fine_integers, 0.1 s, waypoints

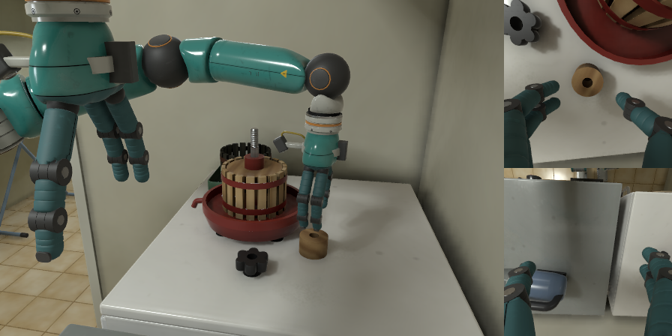R 435 -62 251, 0 0 -100, 0 100 0, 126, tips 0 -75 146, 12 74 147, -12 74 147. L 655 270 85, -1 0 -100, 30 95 0, 69, tips 0 43 145, 12 -43 147, -12 -43 146. Base. Camera 605 -362 394, -10 93 -34, 99 10 0
43493,-6186,25092,-36,-31415,-16,12610,0,-7489,14558,1151,7364,14674,-1151,7364,14673,65513,27003,8547,-4721,-30982,30,6912,0,4350,14499,1152,-4282,14679,-1151,-4262,14650,0,0,0

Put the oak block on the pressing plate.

43493,-6203,25106,-38,-31415,-24,12610,0,-7487,14559,1151,7361,14675,-1152,7361,14675,65522,27003,7947,-3101,-31273,5,6959,0,4380,14501,1152,-4346,14603,-1152,-4299,14651,-23,32,3
